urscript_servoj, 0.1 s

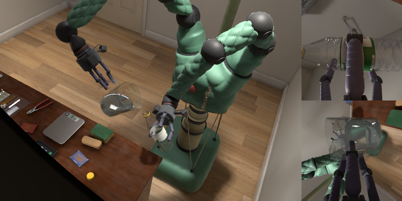R joints 22 34 5 75 18 79 -64, 555 -285 331, -8 66 -75, 58 -58 -58, 32. L joints -30 54 65 64 -138 101 67, 542 -36 163, 97 24 8, 5 11 -99, 82. Torso joints 273. Camera 1156 185 1034, -63 -29 -72, -49 87 8
servoj([0.3834, 0.5884, 0.0957, 1.3122, 0.3196, 1.3761, -1.1164]) # right
rq_move(174) # right
servoj([-0.5252, 0.9494, 1.1353, 1.1133, -2.4120, 1.7705, 1.1732]) # left
rq_move(50) # left
set_torso([0.273])

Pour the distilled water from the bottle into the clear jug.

servoj([0.3861, 0.5899, 0.0941, 1.3099, 0.3263, 1.3829, -1.1202]) # right
rq_move(255) # right
rq_move(72) # left
